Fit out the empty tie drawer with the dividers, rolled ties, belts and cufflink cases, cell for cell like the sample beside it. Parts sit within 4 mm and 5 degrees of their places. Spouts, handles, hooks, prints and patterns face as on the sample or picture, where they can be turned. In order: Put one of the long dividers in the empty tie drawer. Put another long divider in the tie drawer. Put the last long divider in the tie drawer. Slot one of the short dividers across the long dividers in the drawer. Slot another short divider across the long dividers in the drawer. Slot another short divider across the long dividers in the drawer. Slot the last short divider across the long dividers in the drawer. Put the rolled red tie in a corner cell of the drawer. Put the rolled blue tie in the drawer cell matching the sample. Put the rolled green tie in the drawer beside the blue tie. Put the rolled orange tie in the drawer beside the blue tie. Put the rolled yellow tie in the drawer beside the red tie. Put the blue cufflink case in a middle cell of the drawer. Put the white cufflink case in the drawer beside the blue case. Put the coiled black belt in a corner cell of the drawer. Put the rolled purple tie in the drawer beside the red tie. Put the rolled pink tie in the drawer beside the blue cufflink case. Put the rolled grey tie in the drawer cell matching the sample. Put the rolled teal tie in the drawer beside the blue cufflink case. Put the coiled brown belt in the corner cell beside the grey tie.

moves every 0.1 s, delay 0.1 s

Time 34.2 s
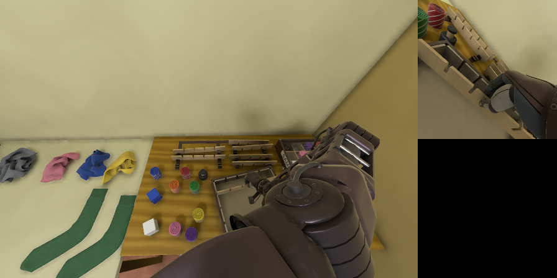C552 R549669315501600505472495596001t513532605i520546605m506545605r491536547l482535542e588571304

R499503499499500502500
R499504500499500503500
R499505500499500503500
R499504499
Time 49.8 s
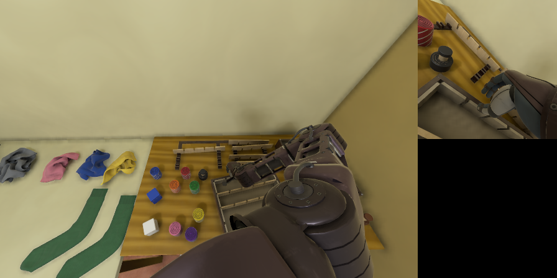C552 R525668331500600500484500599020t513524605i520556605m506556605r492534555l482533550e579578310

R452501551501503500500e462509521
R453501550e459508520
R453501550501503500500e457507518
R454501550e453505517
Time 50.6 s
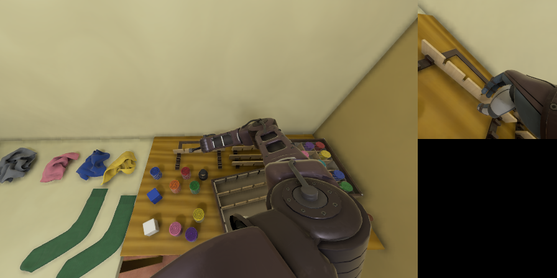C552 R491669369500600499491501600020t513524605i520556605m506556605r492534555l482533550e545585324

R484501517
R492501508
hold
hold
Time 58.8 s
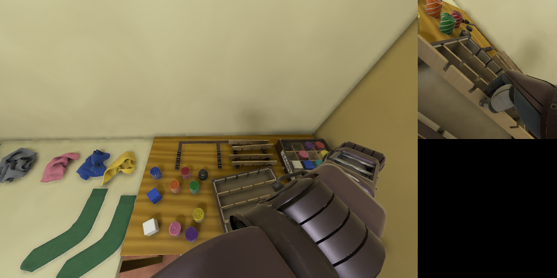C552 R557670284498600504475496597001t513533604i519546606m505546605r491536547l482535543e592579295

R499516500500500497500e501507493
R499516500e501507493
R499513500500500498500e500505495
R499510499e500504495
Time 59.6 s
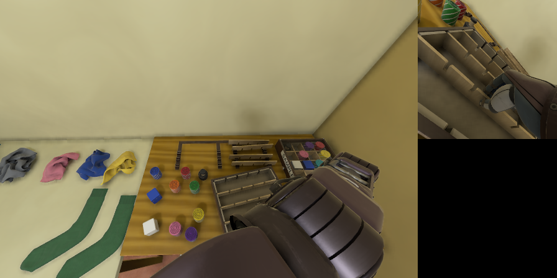C552 R557678284502600504475496597001t513533604i519546606m505546605r491536547l482535543e592585290

Rt501510496i499494497m499495497
R499501500t500504499i500498499m500498499
Rt500499500i500501500m500501500
R499500500t500497500i500503500m500503500
R499496500t500495500i500505500m500505500
R499490500t500494500i500507500m500506500r500500501l500500501
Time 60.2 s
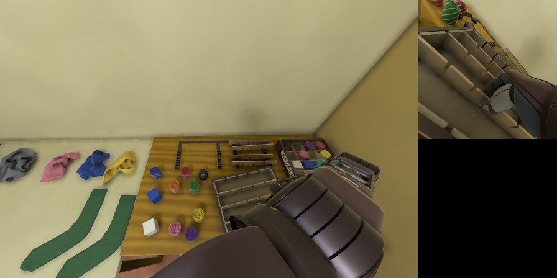C552 R557678284502600504475496597006t513530604i519548605m505548605r491536547l482535543e592585290

R499481500t500496500i500504500m500504500r500498505l500498505
R499474500r500499504
R499470500l500500502
R499470500r500499503l501500501
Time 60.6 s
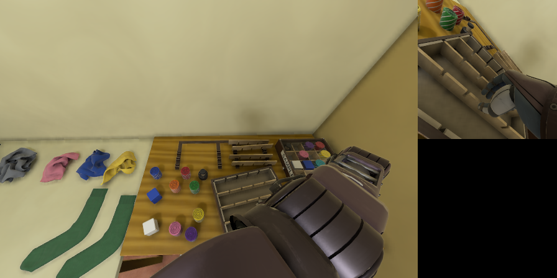C552 R557669284502600504475496597015t512525604i519553605m505553605r492535551l482533548e594580291

R499476501l501500501
R499484500r500499503
R499492500l500500501
Rl500500502
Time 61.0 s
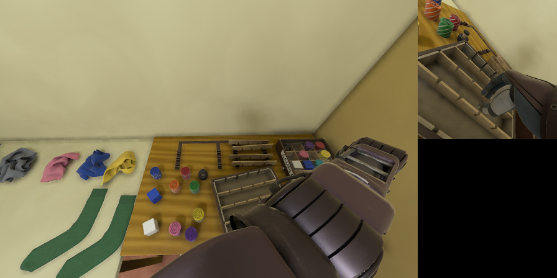C552 R557660284502600504475496597016t513525604i519553605m505553605r492534554l482533548e596572293

hold
hold
B503499495
B512498481
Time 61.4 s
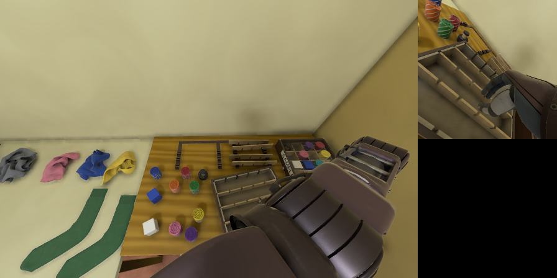C552 R557660284502600504475496597016t513525604i519553605m505553605r492534555l482533550e596571293

B525495463
B534493449
R497502504 B537491445
B534492449
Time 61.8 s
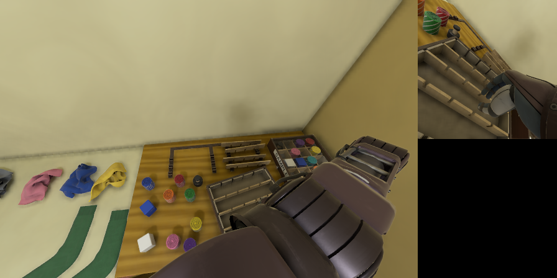C551 R557660285502600504475496597016t513525604i519553605m505553605r492534555l482533550e595571294

B524495464
B510498484
R500500495501500500500
hold
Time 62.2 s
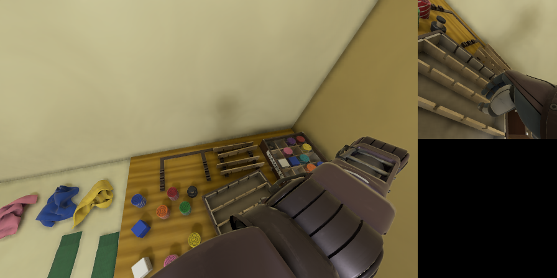C552 R557660283502600504475497597016t513525604i519553605m505553605r492534555l482533550e597571291

hold
hold
R498501503
hold
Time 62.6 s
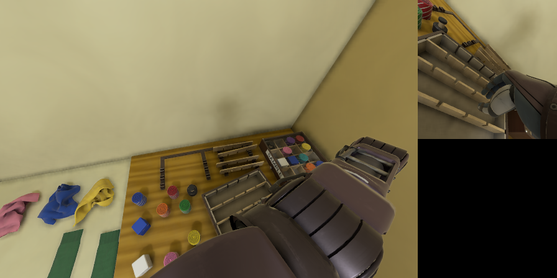C552 R557660284502600505475496597016t513525604i519553605m505553605r492534555l482533550e596572293

hold
hold
R499497500
R499492500
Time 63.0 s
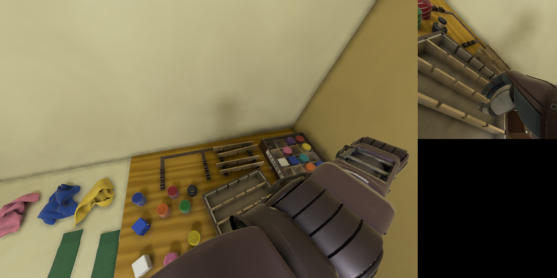C552 R557660284502600505475496597016t513525604i519553605m505553605r492534555l482533550e596572293

R499486500
R499483500
R498484500
R498488500
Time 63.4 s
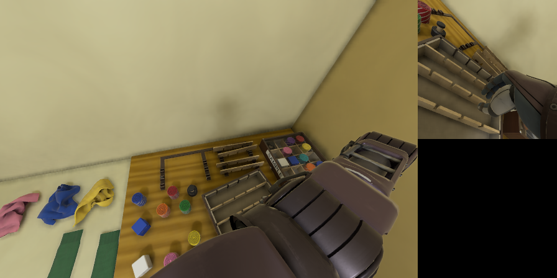C552 R557654284502600505475496597016t513525604i519553605m505553605r492534555l482533550e597568293

R499494500
hold
hold
hold
R498501500
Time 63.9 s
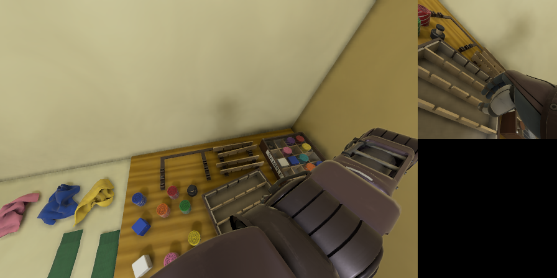C552 R557652284502600505475496597016t513525604i519553605m505553605r492534555l482533550e597565294

R496503502
R493505505501499499500
R490508509502498498500
R486511513502497497500
R482513516502496496500e498511498
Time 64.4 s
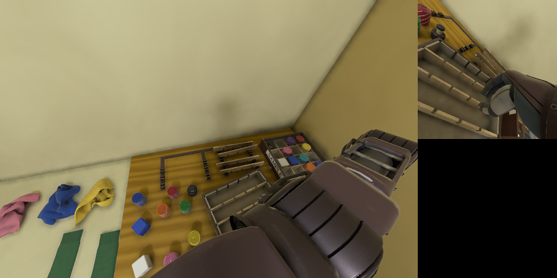C552 R555653286503600506474495596016t513525604i519553605m505553605r492534555l482533550e597567294

R477514520502496496500e497514497
R475515523503497495500e497517496
R471514527503497495500e495520496
R470513529502498495500e494522495
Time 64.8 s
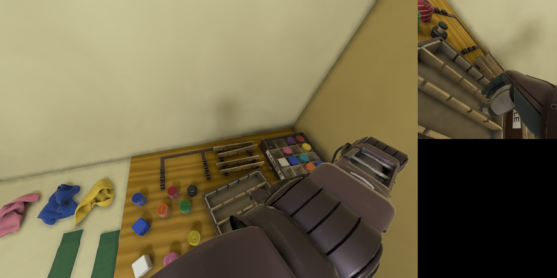C552 R548658293508599509469494595016t513525604i519553605m505553605r492534555l482533550e596573293

R469511531501499496500e494522494
R469508533500499496500e494522492
R471505535499500496500e493523489
R474501536e493522488
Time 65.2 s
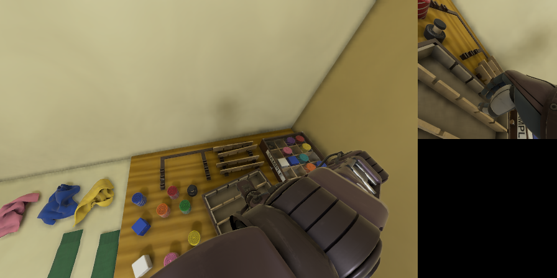C552 R536662305514598511467495594016t513525604i519553605m505553605r492534555l482533550e593583290

R477499537498502499500e494522486
R483495537497502500500e494521485
R489493536496503501500e494520483
R495490534496503502500e495518481
